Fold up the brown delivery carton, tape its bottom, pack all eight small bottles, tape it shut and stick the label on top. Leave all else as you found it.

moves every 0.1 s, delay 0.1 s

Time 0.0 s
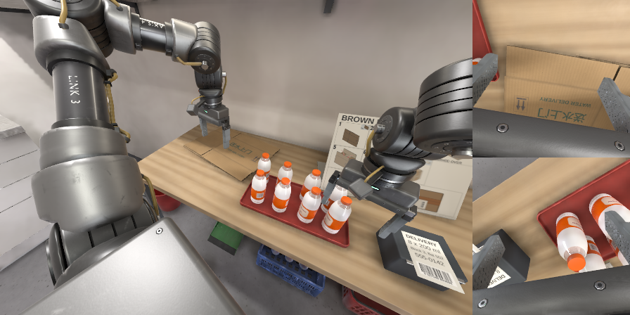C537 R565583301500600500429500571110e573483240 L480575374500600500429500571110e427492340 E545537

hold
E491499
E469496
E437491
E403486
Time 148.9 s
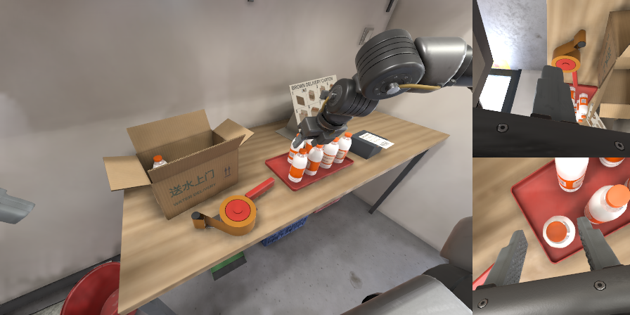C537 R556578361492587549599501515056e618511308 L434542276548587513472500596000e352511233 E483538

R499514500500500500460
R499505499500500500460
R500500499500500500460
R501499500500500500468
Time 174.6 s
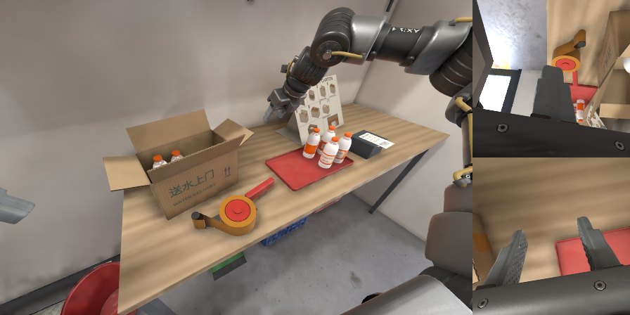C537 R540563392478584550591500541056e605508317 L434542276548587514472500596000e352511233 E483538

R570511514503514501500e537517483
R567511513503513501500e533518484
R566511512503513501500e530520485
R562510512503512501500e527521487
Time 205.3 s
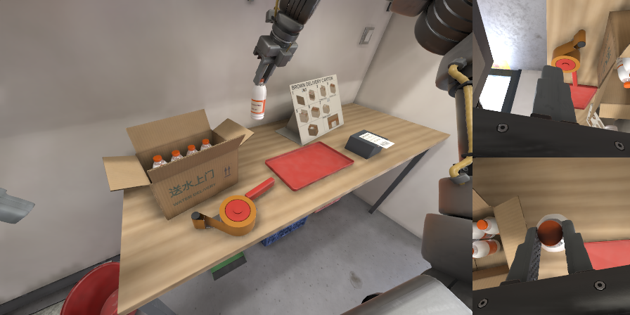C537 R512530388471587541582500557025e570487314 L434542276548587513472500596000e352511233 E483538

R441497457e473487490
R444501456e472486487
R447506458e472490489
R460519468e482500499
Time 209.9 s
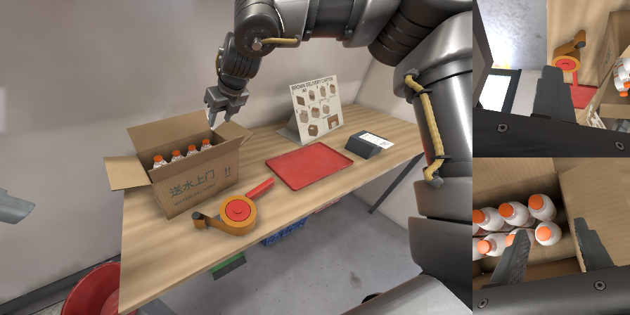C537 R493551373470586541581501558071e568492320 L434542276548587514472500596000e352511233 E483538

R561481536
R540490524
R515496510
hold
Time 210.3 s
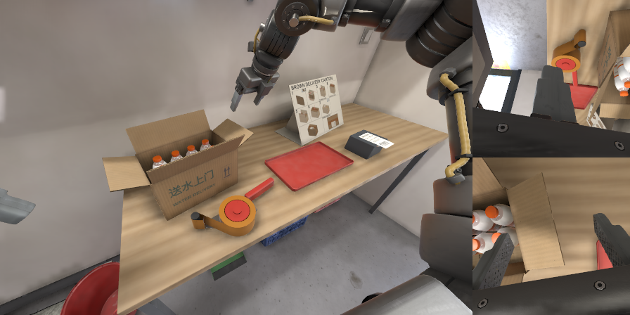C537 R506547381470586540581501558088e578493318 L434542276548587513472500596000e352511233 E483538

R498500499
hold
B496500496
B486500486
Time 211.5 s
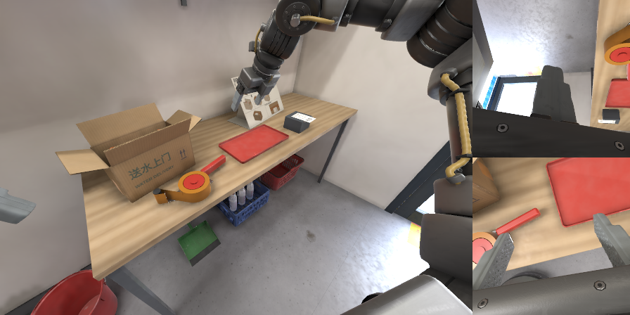C537 R507547381470586541581501558088e579493319 L434542276548587514472500596000e352511234 E483538

B484500485
R497502503 L498501502 B501500491
B516500483
R498503504 B531499466
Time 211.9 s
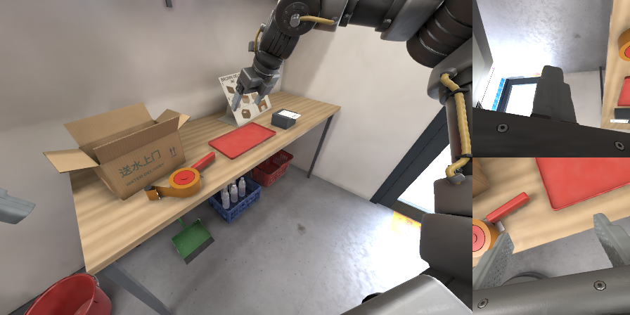C537 R506547381470586541581500558088e578493319 L434542276548586514472500596000e353511231 E483538

R502502504 L501501504 B543498451
R504502504 B552497441
R503502503 L503500504 B559497435
B562496432
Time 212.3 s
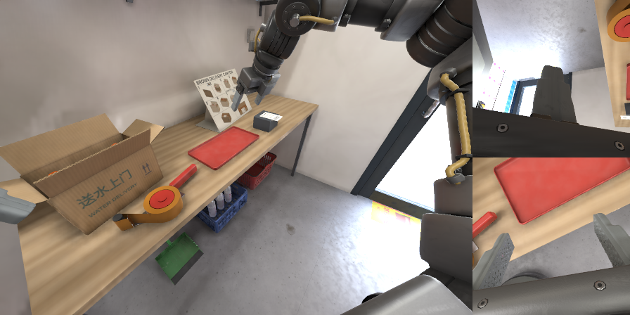C537 R507547381470586541581501558088e579493319 L434542276548587514472500596000e352511234 E483538

R500500500 B560496433
B556497438
B548498449
L500499497 B536498460
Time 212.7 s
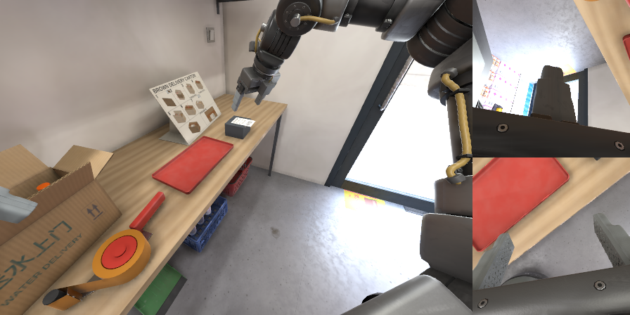C538 R507548380470587540581501558088e579493317 L434542276548587513472501596000e352511233 E483538

B523499474
R499498496
R498497496 L500499495 B501500505
B499500513
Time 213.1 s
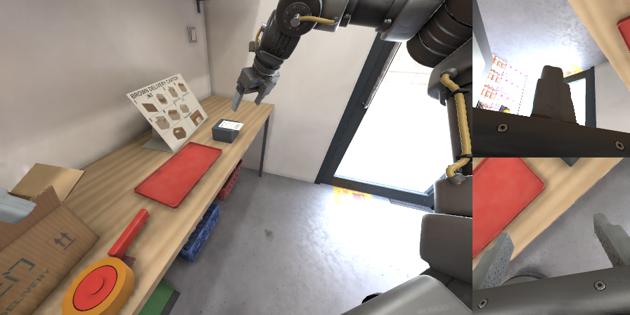C537 R506547381470586540581501558088e579493318 L434542276548587513472501596000e352511233 E483538

L499500499 B500500520
B500500528
R499502501 B500500536
B500500544
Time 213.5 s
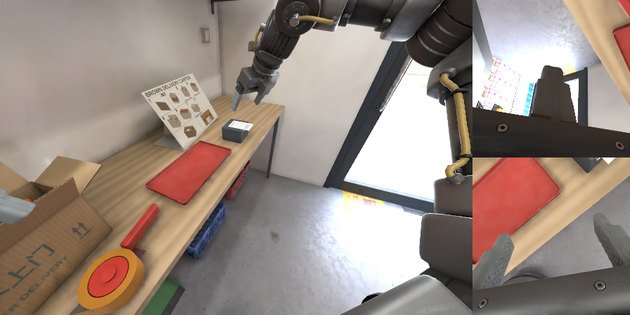C537 R506547381470586540581501558088e578493318 L434542276548587513472501596000e352511233 E483538

R498498498 L499499497 B500500551
B499500557
B500500563
R500500500 L500500500 B500500568
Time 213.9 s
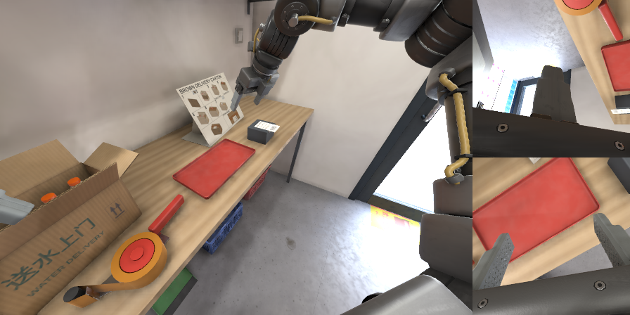C537 R506547381470586541581501558088e578493319 L434542275548587513472500596000e352511233 E483538

R499500500 B500500572
B500500576
B500500581
L499500499 B500500582
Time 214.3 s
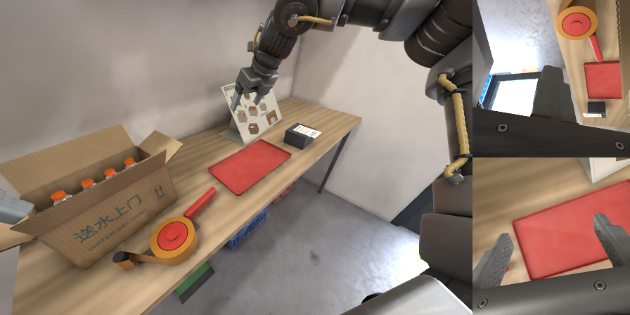C537 R506547381470586541581501558088e582493316 L434542275548587513472500596000e353511238 E483538

B500500583
B500500583
B500500584
B500500583
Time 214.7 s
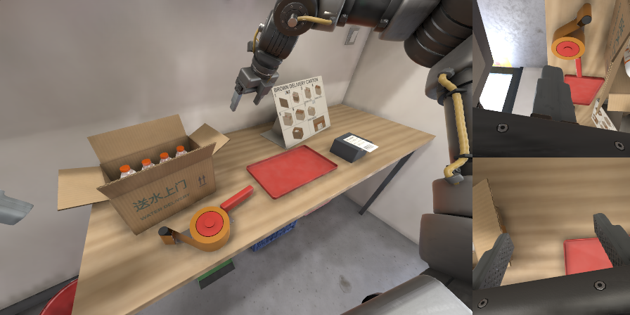C537 R506547381470586541581501558088e578493319 L433542275548587513472500596000e352511233 E483538

B500500582
B500500577
B500500574
B500500571
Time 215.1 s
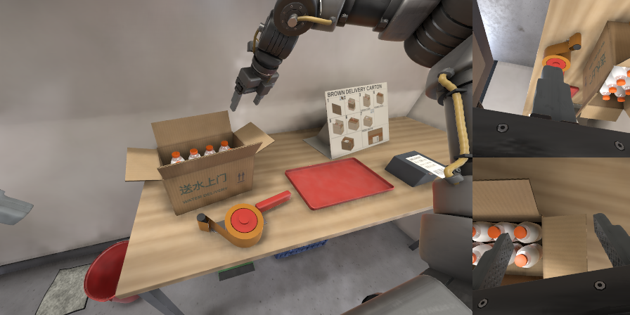C537 R506547381470586541581501558088e578493319 L433542275548587514472500596000e352511233 E483538

B500500566
B500500559
L501500500 B500500553
B500500548
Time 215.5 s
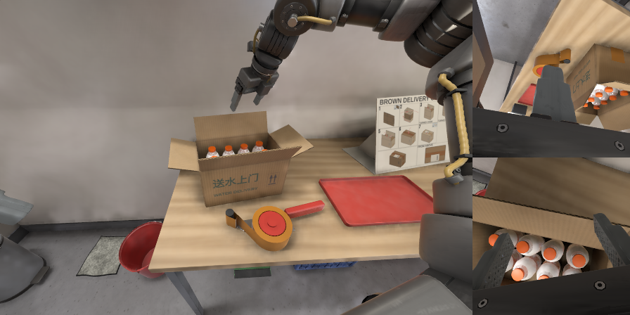C537 R506547381470586541581500558088e578493319 L434542275548586514472500596000e352511233 E483538

B500500540
R501500500 B500500532
R502500500 B500500524
B500500516
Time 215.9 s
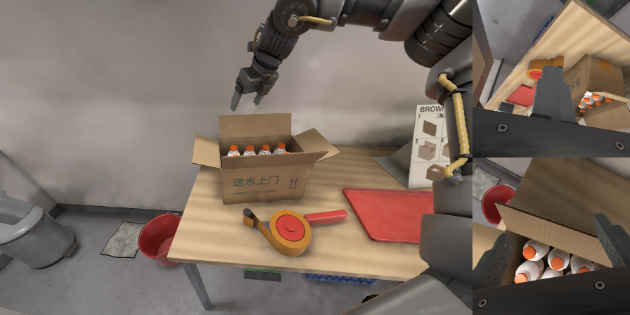C537 R506547381470586541581500558088e579493318 L434542275548587514472500596000e352511234 E483538

R502500500 L502500501 B500500508
hold
R501500500
L500499500
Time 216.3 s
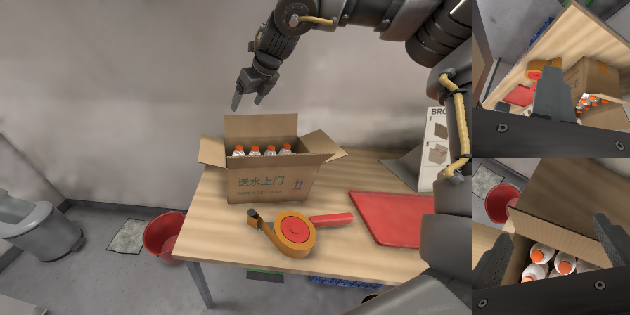C537 R506547381470586541581501558088e579493319 L434542276548587513472500596000e352511233 E483538

hold
hold
hold
R513499499500500500503 L505503506500500496515
R529497498500500500504 L509507512500501492530
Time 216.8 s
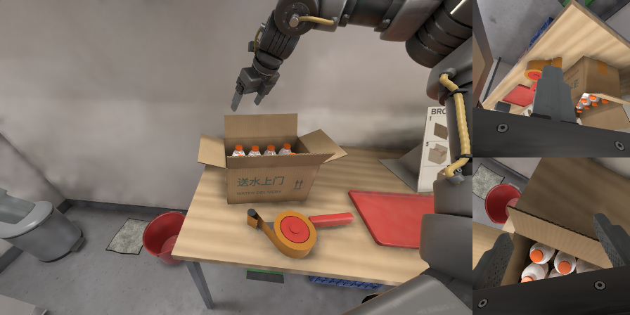C537 R507547381470586541581501558088e580493318 L434542276549586514472500596000e352512234 E483538

R548496498 L512510518500501489500
R562497498 L515512522500501487535
R569500497 L517514526500501484500
R570503497500500500504e551513480 L518517530500502482521
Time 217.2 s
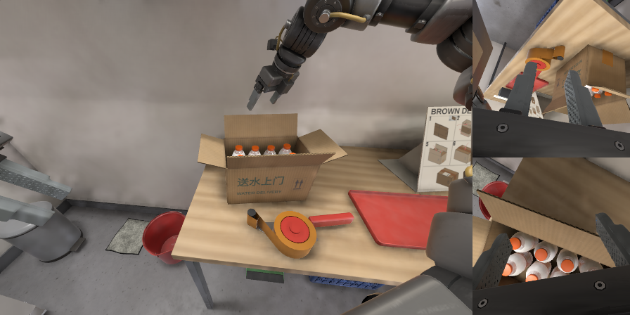C537 R527546380470586541581501558092e599497313 L439546283562578512474505597045e349522239 E483538

R568505498 L517518532499502482500
R567507498 L517518532499501482516
R566511498499501501500 L517518532500501482500
R562513498497503504504 L517518533500501481516
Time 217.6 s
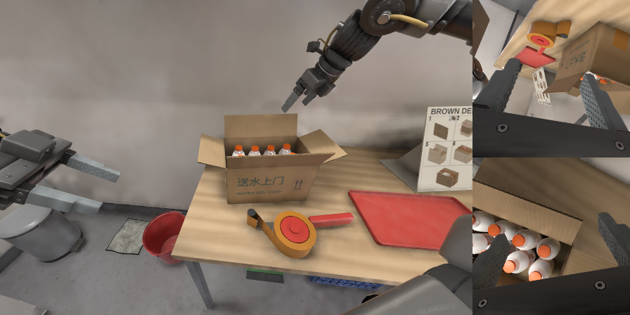C537 R554548378470586541581501558096e617505305 L446553296579561509479512597075e348536246 E483538

R550512498493509511500 L517518533500502482500
R538510499489515518500 L516519532499502482512
R529509499486518522500 L516518532500501483500e508533519
R526510499484519523505 L517518532500501485509
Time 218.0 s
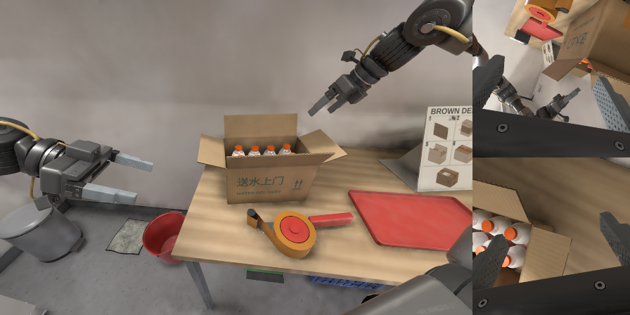C537 R573553378460584537586522545100e629516300 L453561309592540506486518597101e350550254 E483538

R523510498483518523500 L518517531500501487500
R522511499482517523500 L519518531499501489500
R519510499481517522500 L521517531500500493500
R517511499479516521504 L523516529500500497500
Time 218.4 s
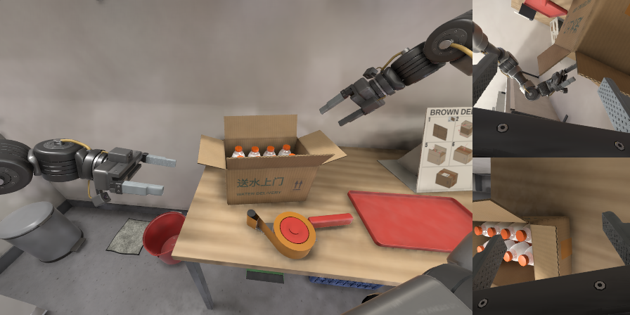C537 R582558377442576530581557514105e635526298 L460568321597524504491521597110e356561265 E483538

R514511498478515520500 L523513524
R511511499477514520500 L522510519
R507510499476513519500 L520505513
R504511499475512519500 L517502509
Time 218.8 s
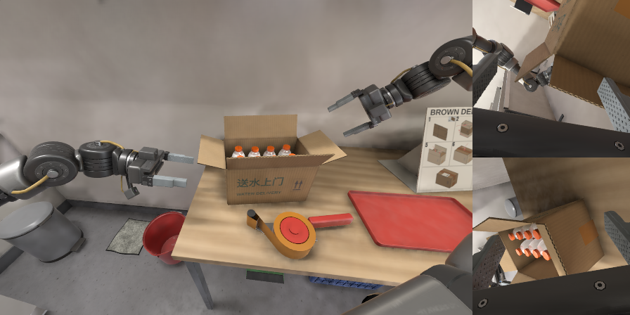C537 R587562376427565522561576478109e635531299 L470573330597522504491521597110e364564274 E483538

R501511499474511518500 L511501505
R498511499473510517500
R494510499473508516500e494508510
R490510499472507516500e496510508 Le499497500
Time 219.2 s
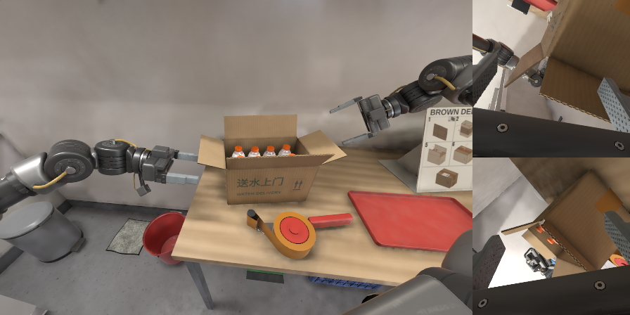C537 R587567376415551513536573442109e633535304 L474574332597522504491521597110e366564276 E483538

R487510499471506515500 L499499499
R484510499470506514500
R479511499470505513500
R476510499470503513500
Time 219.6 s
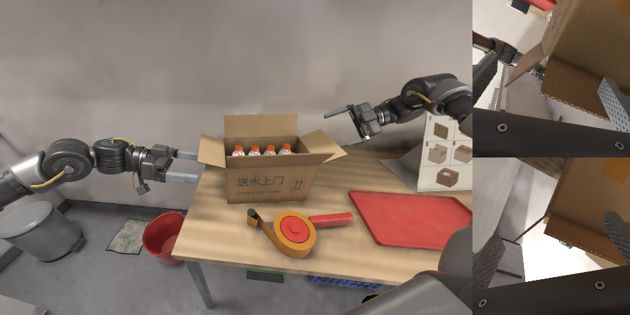C537 R581570376406533502514545412109e631541308 L473573332597522505491521597110e366563276 E483538

R477507500475501511500
R481505500481501508500e495518507
R489502500490501504500e500512500
Re501505498
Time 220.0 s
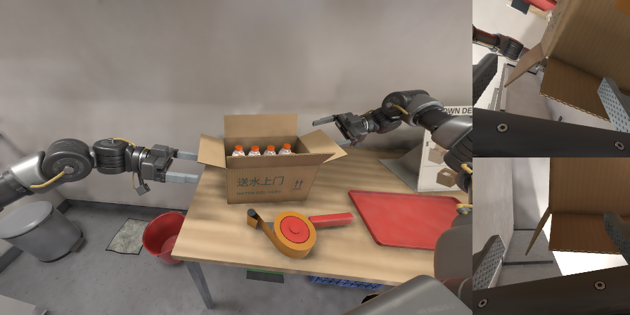C537 R573573376403522496509521403109e629548311 L473573332597522505491521597110e366563276 E483538

hold
hold
hold
hold
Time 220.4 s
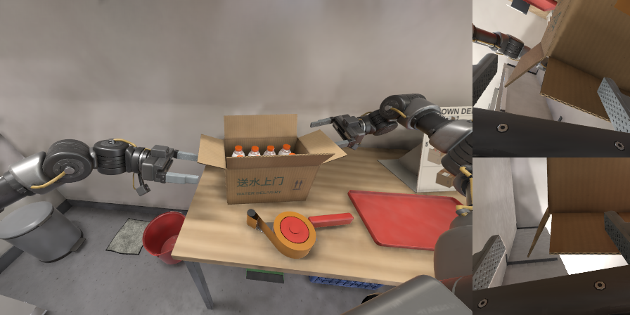C537 R573573376402522496509520402109e629549311 L473573332597522505491521597110e366563276 E483538

R500500499
R499500499
R499500500
hold
hold
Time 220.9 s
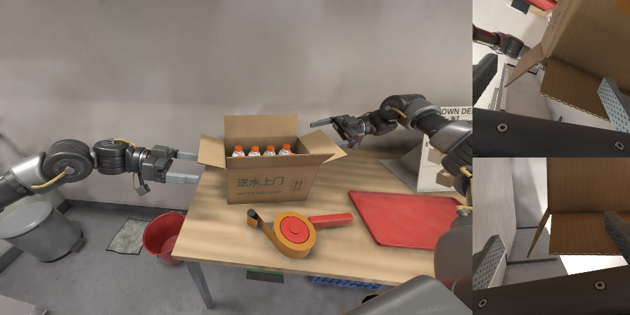C537 R573573376402522496509520403109e629549311 L473573332597522505491521597110e366563276 E483538

hold
R492493499500499499500 L507494499
R486485498 L513487499
R484477498500499499500 L515478499
R486472498 L514473500
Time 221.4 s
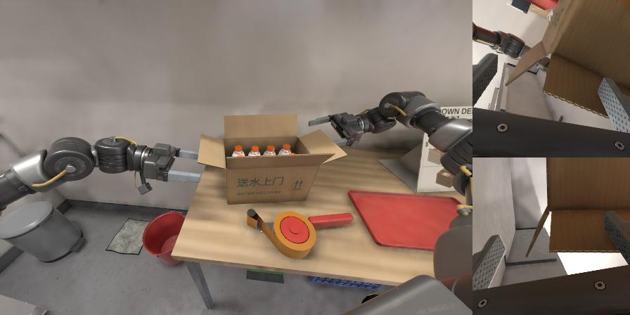C537 R569568376403523495510520403109e629549311 L477569332597522505491521597110e368561278 E483538

R481470498 L518471500
R475474498 L523473501
R468481498 L531480501
R465487498 L536486502
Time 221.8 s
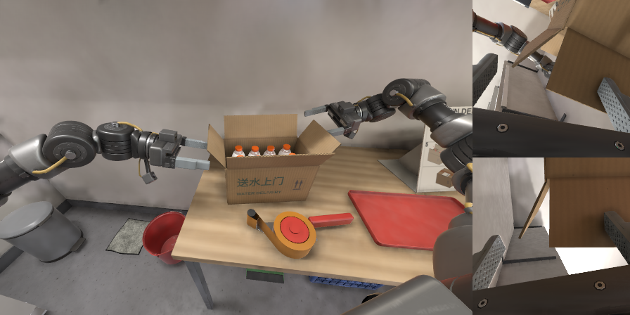C537 R559558375403523494511520403109e629550312 L486558332597523505490521597110e373556284 E483538

R465495497 L536495502
R467502497 L533502502e522499516
R470510498 L530510501e520504513
R473516498e498516502 L528515501e517508513
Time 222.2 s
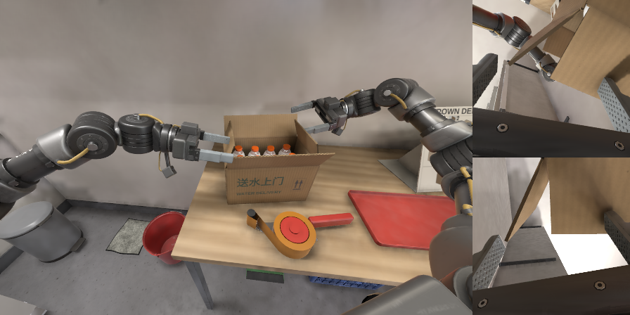C537 R547558374403523494511520403109e627556314 L498558333597523505490521597110e382555290 E483538

R479523499e500514499 L522523500
R485528499 L516529500500500500500
R494530500 L506531499
R501526499502500500483 L499528500498500500481
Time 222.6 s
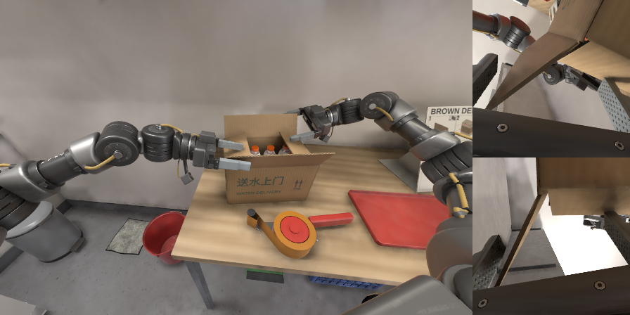C537 R540567374403523494511520403109e627561314 L506567334597522506490520597110e387561293 E483538

R506513495511497501500 L495515505488498499500
R507499490522495501500 L493501510478495499484
R506494491527494501500 L495496509472494500500
R504495493526494501500 L497496509472493500500
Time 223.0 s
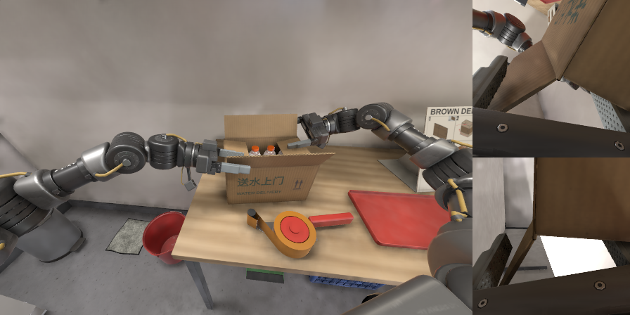C537 R541569372403522495514537408090e630562311 L506569336598521505488536592091e388564294 E483538

R503495494526493501500 L497497510472493499500
R503496493527493501493 L497498510471493499492e503499502
R503499492527493501500 L497500511471493500500e504500502
R503500492525494501490 L496504511473493500490e504502503
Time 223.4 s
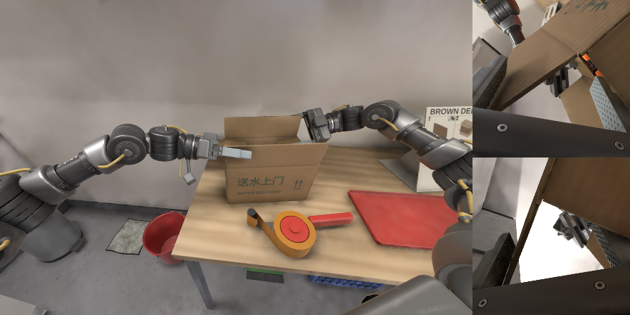C537 R540566368403522494519566427083e632560308 L506565339598521504482565574088e390563295 E483538

R504503492522494501500 L496506511476494499490
R503505492521495501490 L496508511478494500490
R504507492520495501490 L496509511479494500490
R504508491520495501490 L496511511479494500490
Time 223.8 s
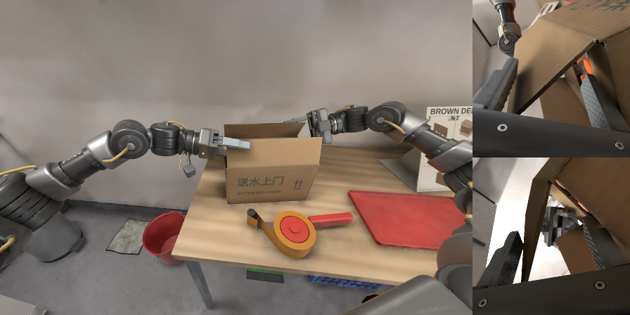C537 R541566365403522495522584450062e635560305 L505566343597522505479584551063e393564296 E483538

R504510491519495500490 L495511510479495499490
R504511492519495500490 L495513510479495499490
R505512493518495500490 L495514509480495500490
R505512495515495500490 L495516508482495500490
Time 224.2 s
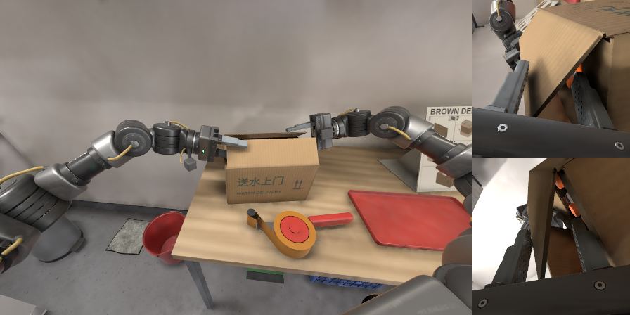C537 R541568362403522495523594476040e637560302 L505568346598521504478594527041e395567297 E483538

R505511497509497500500 L496513505487496500492
R504508499504498499500
L497508502497499501503
R503506501
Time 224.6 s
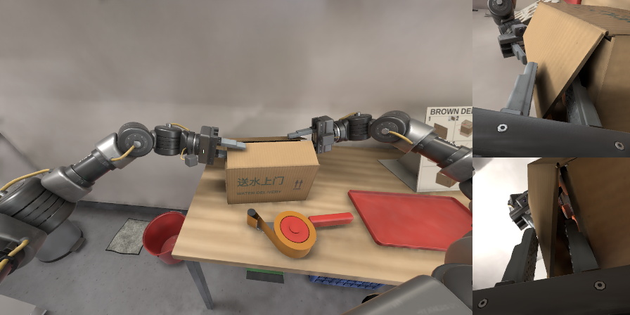C537 R542570360403522495522597488031e638560301 L504569347598521505479597514031e395569297 E483538

R503506501499500499500
R503506501499500499503
hold
hold
hold
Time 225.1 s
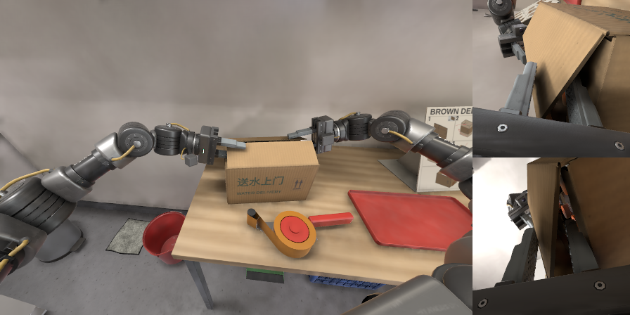C537 R542570360403522495522597489032e637560301 L504569347598521504479597514032e395569297 E483538

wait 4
R503506501497500499513 L497508502500499502513
R503502503490502498500 L498504500507501502500
R502497506481504498530 L499499497516503502530
R501495510470507497500 L499496493527505503500e490488498
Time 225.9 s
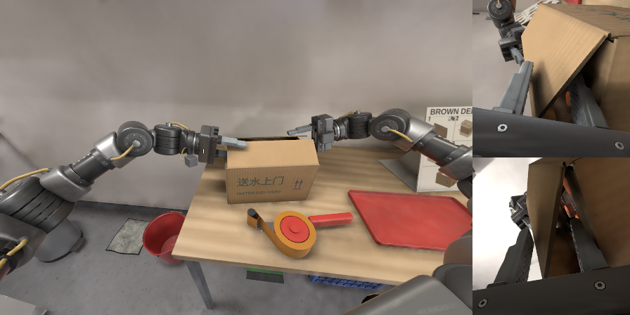C537 R542566362403522495522594474059e637560303 L505566345598521505479593530059e395567297 E483538

R504495513463508496510 L495496492533506504512e485484496
R518493512472506497500 L480493496524505503500
R534487508487503499504 L464489498511503501504
R544484504 L454485497
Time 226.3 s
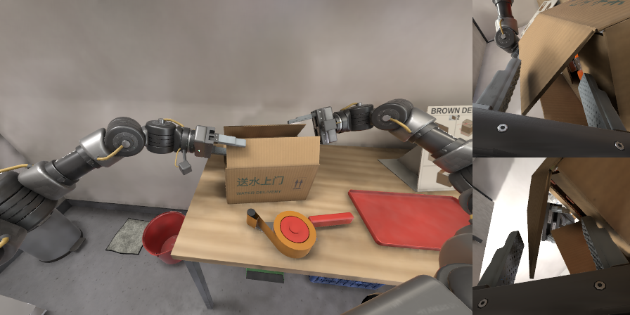C537 R547563364403522494522581445068e635558303 L499563342597522505479581554068e387562293 E483538

R543484502 L456485496
R526490502 L472490498
R510496501 L488496500
R501500501
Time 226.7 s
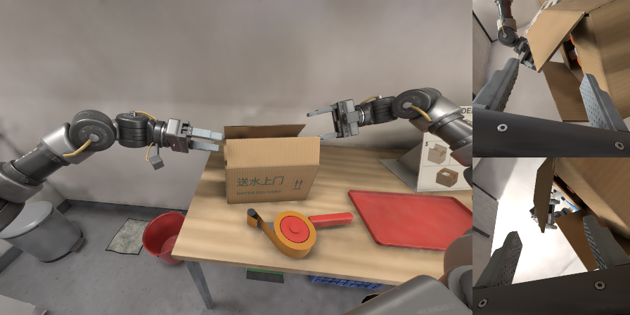C537 R559559365403522494522581445068e637554302 L487559342597522505479581555068e380560289 E483538

hold
R501500499
L500492499
L501475498
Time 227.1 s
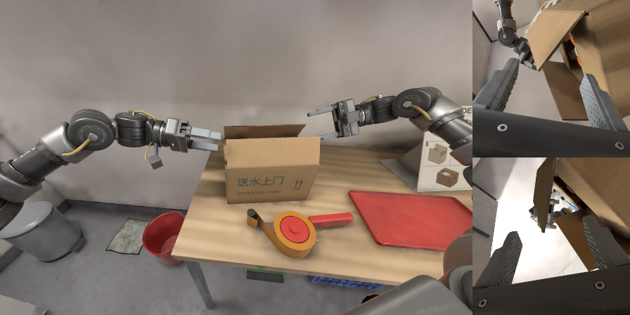C537 R559559365403522494522581445068e637554302 L487558342597522505479581555068e380559289 E483538

L502461496
L502456494e500472501
L503456491
L503457489
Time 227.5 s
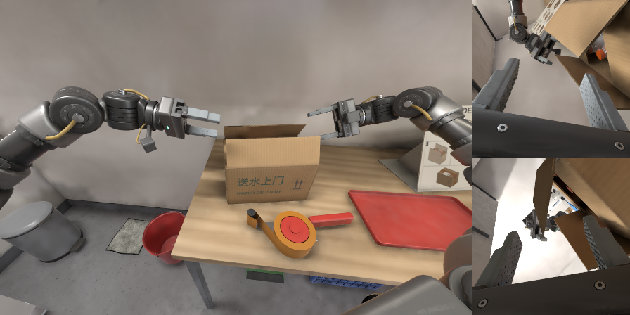C537 R559559365403522494522581445068e637554302 L487541340597522505479581555068e380549289 E483538

L503466490
L502482495
hold
hold
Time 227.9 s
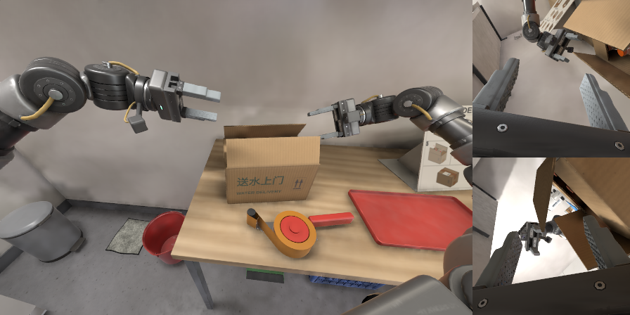C537 R559558365403522494522581445068e637554302 L488532337597522505479581555068e381544289 E483538

L499501500
hold
hold
B500500497
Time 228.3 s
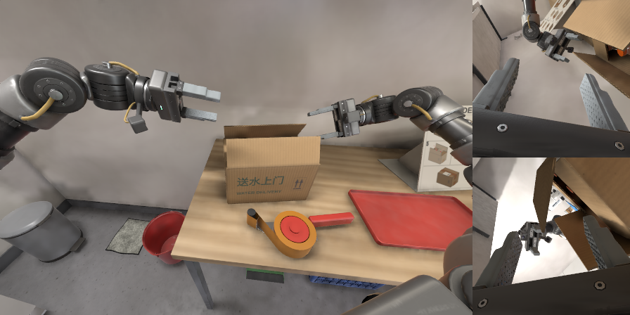C537 R559559365403522494522581445068e637554302 L488532337597522505479581555068e381544289 E483538

B500500486
B500500469
L503500500 B500500454
R504500499 B500500442
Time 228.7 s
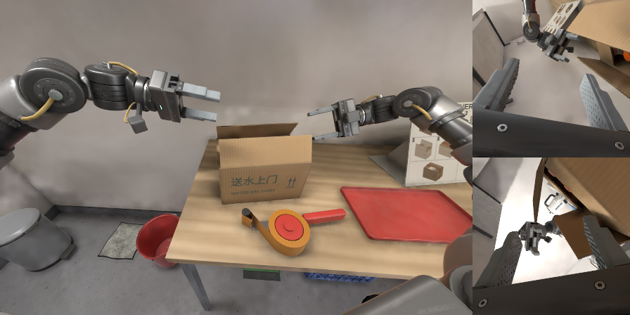C537 R559559365403522494522581445068e635554305 L488533337597522505479581555068e380544286 E483538

B500500434
B500500429
B500500430
L500500499 B500500433
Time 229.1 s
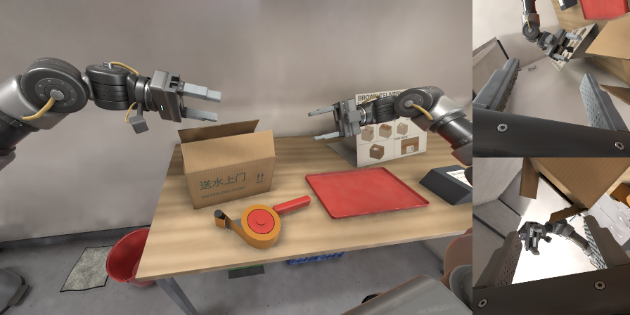C537 R560559365403522494522581445068e637554302 L489533337597522505479581555068e381544289 E483538

B500500440
B500500451
B500500465
R497500500 L497500500 B500500481
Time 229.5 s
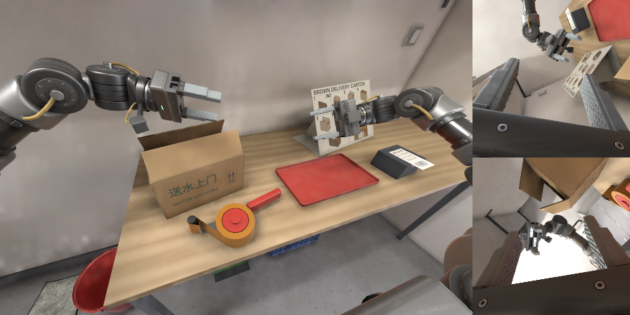C537 R560559365403522494522581445068e637554302 L489533337597522505479581555068e381544289 E483538

B496500496
R497500501 L497500500 B486500507
B472500513
B459499519
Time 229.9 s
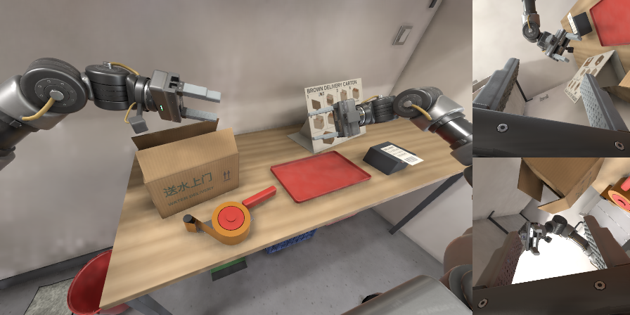C538 R559559365403522494522580445068e637554302 L488533337597522504479581554068e381544291 E483538

B448499523
R499498497 B442499525
L499500499500499500500 B440499526
B443498526
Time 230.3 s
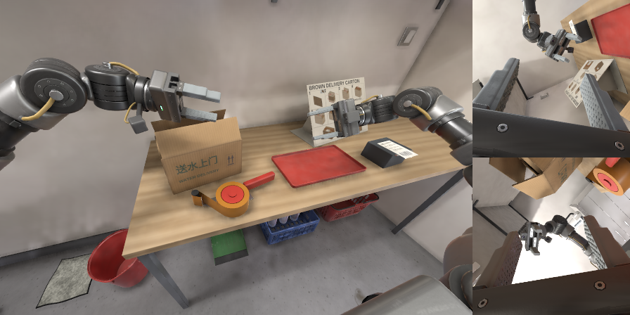C537 R559559365403522494522581445068e637554302 L488533337597522505479581555068e381544289 E483538

B450499522
B459499516
R502501502 L502501502 B473500511
B488500505
